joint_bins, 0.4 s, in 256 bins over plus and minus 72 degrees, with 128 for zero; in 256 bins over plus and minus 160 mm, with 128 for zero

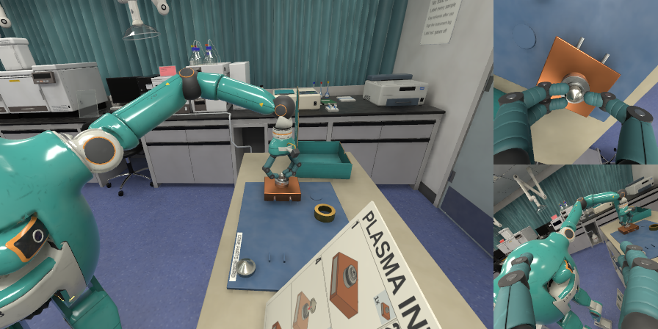R joints 72 42 -6 100 -38 87 -106, 370 -69 1218, -53 84 -9, 80 46 -39, 126, tips 0 -75 146, 12 74 147, -12 74 147. L joints 37 115 -41 81 -61 74 -140, 367 637 941, 0 -1 -100, -57 -82 1, 20, tips 0 19 129, 12 -17 131, -12 -19 131. Torso joints 435. Base. Camera 664 30 1327, -52 73 -44, 83 56 -5

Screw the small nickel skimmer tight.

128 128 128 128 128 128 128 255 128 128 128 128 128 128 128 128 128 128 128 128 128 128 128 134 45 128 128 128 128 126 128 128 129 127 128 128 128 128
